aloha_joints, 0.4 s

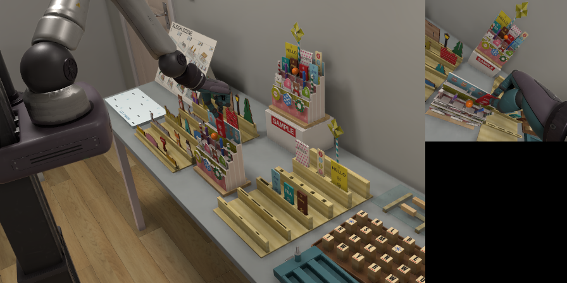R joints -52 55 -29 117 -2 -24 39, 492 182 251, 5 1 -100, 99 9 5, 0, tips 15 36 125, 17 51 125, 6 45 64, -10 42 58, -21 41 52. Torso joints 960. Base. Camera 81 -1037 917, 25 82 -51, 92 -36 -13
[-0.910, 0.968, -0.501, 2.049, -0.029, -0.411, 0.674, 0.00, 0.015, 0.036, 0.125, 0.017, 0.051, 0.125, 0.006, 0.045, 0.064, -0.010, 0.042, 0.058, -0.021, 0.041, 0.052, 0.960, 0.000, 0.000, 0.000]

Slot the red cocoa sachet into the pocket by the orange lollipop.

[-0.927, 1.044, -0.494, 1.982, 0.043, -0.362, 0.701, 0.00, 0.017, 0.046, 0.122, 0.017, 0.048, 0.124, 0.006, 0.045, 0.064, -0.010, 0.042, 0.057, -0.021, 0.041, 0.052, 0.960, 0.000, 0.000, 0.000]
